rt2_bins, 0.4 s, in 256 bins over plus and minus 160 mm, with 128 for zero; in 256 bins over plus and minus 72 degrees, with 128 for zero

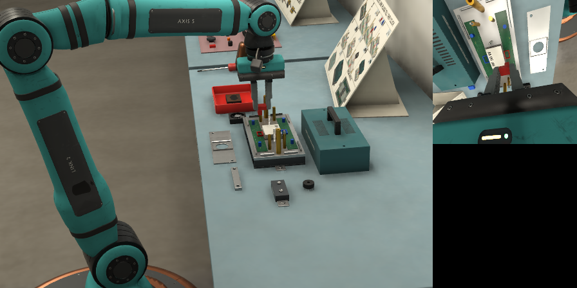R 477 -17 111, 1 0 -100, -94 35 0, 21. Base. Camera -269 -1447 782, 36 83 -43, 91 -42 -5

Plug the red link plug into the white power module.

0 126 126 104 128 128 128 255 128 128 128
